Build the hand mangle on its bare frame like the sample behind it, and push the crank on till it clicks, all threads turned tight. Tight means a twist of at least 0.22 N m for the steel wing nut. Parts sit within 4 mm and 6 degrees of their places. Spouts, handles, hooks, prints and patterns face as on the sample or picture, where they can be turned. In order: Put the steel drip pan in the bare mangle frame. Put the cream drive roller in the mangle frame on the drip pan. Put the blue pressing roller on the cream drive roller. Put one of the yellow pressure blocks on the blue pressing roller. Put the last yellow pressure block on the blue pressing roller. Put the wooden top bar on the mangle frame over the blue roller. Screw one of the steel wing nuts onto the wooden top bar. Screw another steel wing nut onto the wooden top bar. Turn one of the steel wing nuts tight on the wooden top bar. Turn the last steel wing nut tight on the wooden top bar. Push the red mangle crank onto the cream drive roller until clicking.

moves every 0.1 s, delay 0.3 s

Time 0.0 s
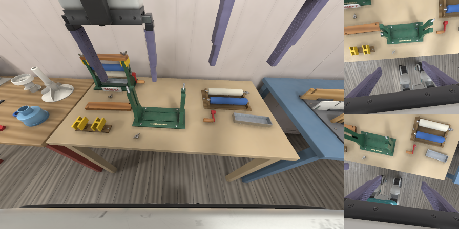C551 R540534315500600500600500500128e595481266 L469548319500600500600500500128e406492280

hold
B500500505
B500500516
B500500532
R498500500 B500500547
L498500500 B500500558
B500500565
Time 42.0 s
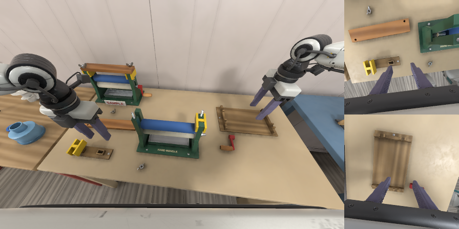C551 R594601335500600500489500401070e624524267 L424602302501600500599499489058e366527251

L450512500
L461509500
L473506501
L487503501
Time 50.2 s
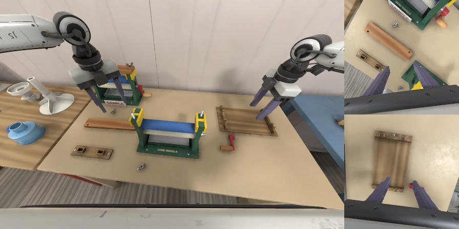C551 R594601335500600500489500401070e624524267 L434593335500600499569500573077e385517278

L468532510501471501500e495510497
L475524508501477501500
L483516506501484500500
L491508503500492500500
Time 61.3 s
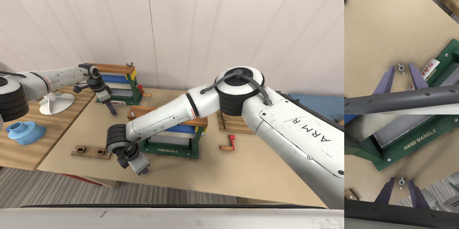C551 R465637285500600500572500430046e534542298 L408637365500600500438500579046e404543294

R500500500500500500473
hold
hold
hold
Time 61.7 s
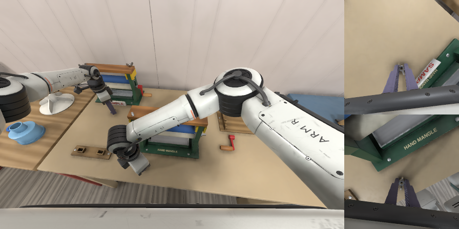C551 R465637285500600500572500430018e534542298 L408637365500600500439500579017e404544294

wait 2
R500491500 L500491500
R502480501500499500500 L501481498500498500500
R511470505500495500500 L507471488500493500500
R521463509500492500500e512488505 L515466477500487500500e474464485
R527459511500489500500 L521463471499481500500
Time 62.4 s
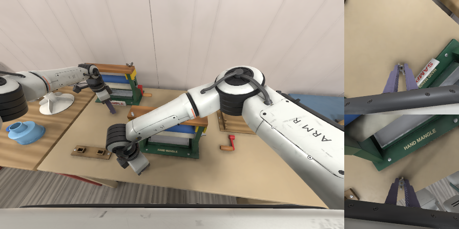C551 R465633285500600500572500431018e535539299 L408633365500600500438500578017e402541294

R531458511500487500500e535466505 L525463469499476499500
R533459510499487500500e536465502 L527463470499474499500
R532459508499487499500e535471499 L528462472499472500500
R533459509500486499500e536477497 L529462474499471500500
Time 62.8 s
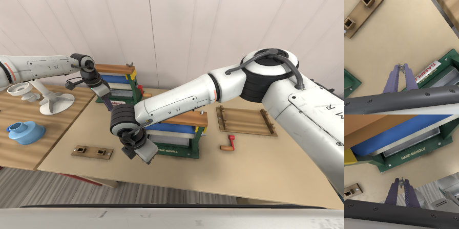C551 R476616289499600501582501443018e548529302 L416618354500600501419499559017e391526286

R533459510500486499500 L529462474499471500500
R533460510500486499500 L529462474499472499500
R533461511500486499500 L530462475499471499500
R534463514500486499500 L531463475499470500500e508474494
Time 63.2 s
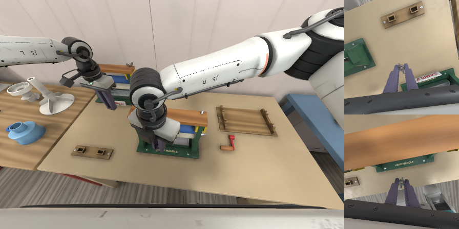C551 R491598293499600501592501461018e565518301 L428601342499600501402499520017e389514281

R535467518500486499500 L533465474499470500500e511472494
R537473523500485500500 L534469473499470500500
R538480528500485500500 L535473472499470500500
R537488532500486499500 L537480473499470499500
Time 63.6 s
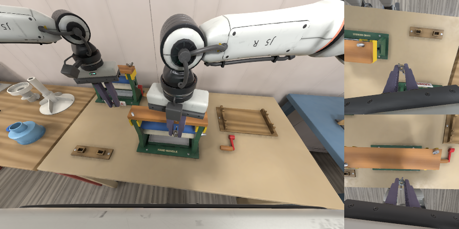C551 R506581299500600501598501482018e581513296 L442585331500600501403500476017e391503277

R534494533500487499500 L537486474499471499500
R526497527501490499500 L529492479499477500500
R518499519501493499500 L520496486500484500500
R509500509 L510499493500492499500
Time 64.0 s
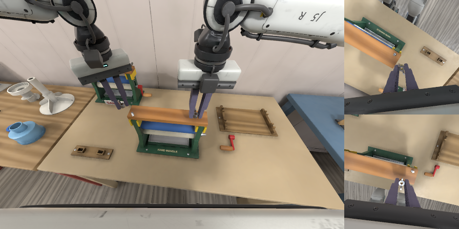C551 R522575313499600500600501503018e594515292 L458576319500600500423500436017e398493276

Re502497498
hold
R499500500
hold
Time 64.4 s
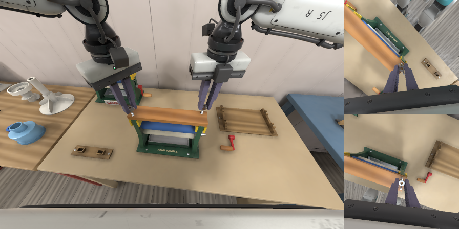C551 R527575318500600501600500510018e596516290 L463575315500600500433500426017e401491276

R499504501 L500504500
R499508500500501500500 L500508500500501500500
R499507500500505500500 L500508500500505500500
R500504500500509501500 L500504500500509500500
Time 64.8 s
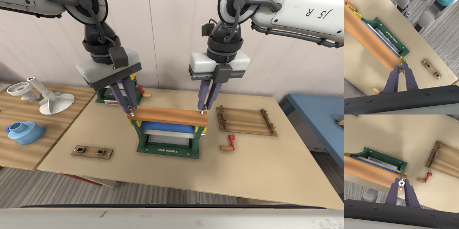C551 R526575318500600501600500510018e596516291 L463575315500600500433500426017e401491276

R500503500500513501500 L500502500500513500500
R500503500500516500500 L500502501500515500500e499502502
R500503500500516500500 L500503501500516500500
R500503500500516500500 L500503500500516500500
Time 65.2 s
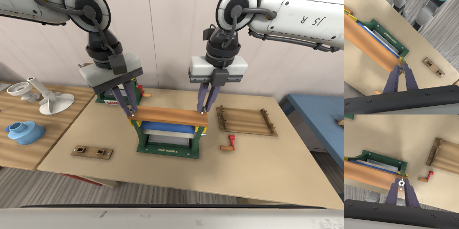C551 R526578318499600501600501497018e597516291 L463578315500600500424500435017e401493278

R500503500500514500500 L500503500500514500500
R499503500500510500500 L500503500500511500500
R499504500500506500500 L500504500500506500500
R500506500 L500505500
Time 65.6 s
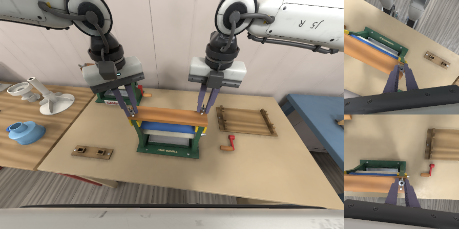C551 R526579318500600501596500473018e597516291 L463579315500600500411500454017e400494279

L500504500
R499501500
hold
hold
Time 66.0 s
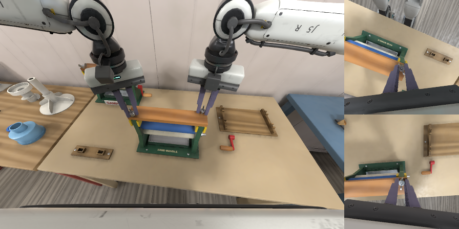C551 R526581318500600501595500468018e596517291 L463581315500600500409500459017e400496279

R499501500500522501500 L500501500500523499500
R499501500500545501500e500493498 L500501500500545499500e495510503
R499501500500554501500 L500501500500553500500
R499501500500555501500 L499501500500554500500
R499501500500555501500 L499501500499555500500
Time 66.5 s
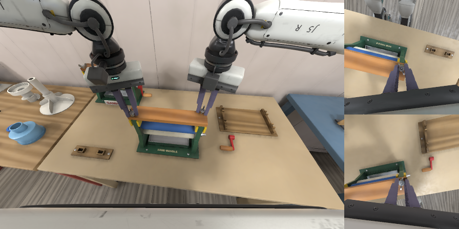C551 R526581318500600501580500439018e596516290 L463581315500600500400500491017e399498280

R499501500500555501500e499490497 L499501500500554500500e497510503
R499501500500555501500 L499500500500554500500
R499501500500555501500 L499500500500554500500
R499500500500554501500 L499500500500554500500e497509503
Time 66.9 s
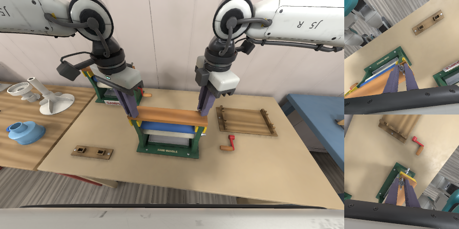C551 R526581318500600501509501400018e596512289 L463581315500600500425500566017e397502282

R499500500500554501500 L499500500500554500500
R499500500500555500500 L499500500500554500500
R499500500500555500500e497488496 L499500500500554500500e499508502
R499500500500555501500 L499500500500554500500
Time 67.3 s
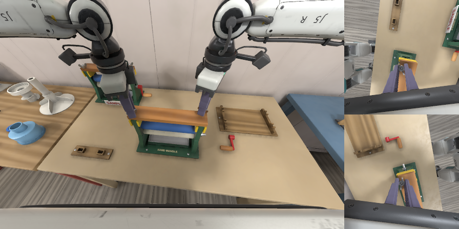C551 R526581318500600500433500425018e595509288 L463581315500600500497500600017e395507283

R499500500500555500500 L499500500500554500500
R499500499500554500500 L499500500500554500500e499507502
R499500499500554501500 L499500500500554500500
R499500499500555500500e496487495 L499500500500554500500
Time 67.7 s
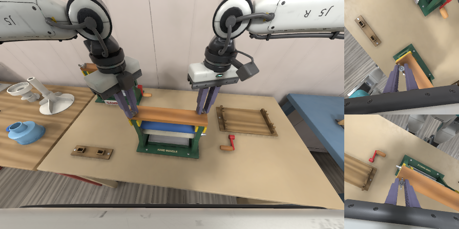C551 R526581318501600500400501499018e594504287 L463581315500600500571500571017e394511284

R499500499500555500500 L499499500500554500500
R499500499500555501500 L499499500500554500500e500505502
R499499500500554500500 L499499500500554500500
R499499500500554500500 L499499500500554500500
